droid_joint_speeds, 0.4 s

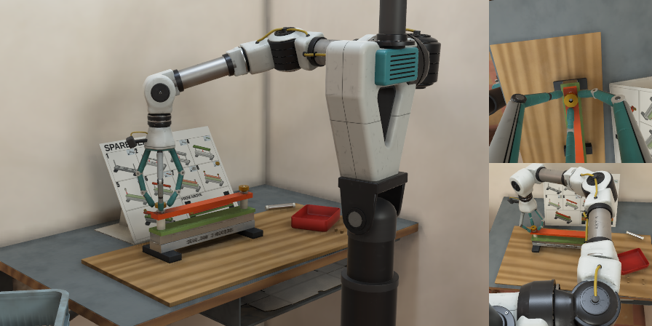R joints 93 13 -110 66 -80 73 -84, 597 31 153, 1 0 -100, 71 -70 0, 36, tips 0 -25 199, 21 12 199, -21 12 199. Torso joints 465. Base. Camera -739 1330 674, 62 -76 -22, -77 -63 0

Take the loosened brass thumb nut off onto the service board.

[0.04, -0.02, -0.08, 0.00, 0.08, -0.05, 1.94, 0.79, 0.000, 0.000, 0.000, 0.000, 0.000, 0.000, 0.000, 0.000, 0.000, 0.000, 0.000, 0.000, 0.000]
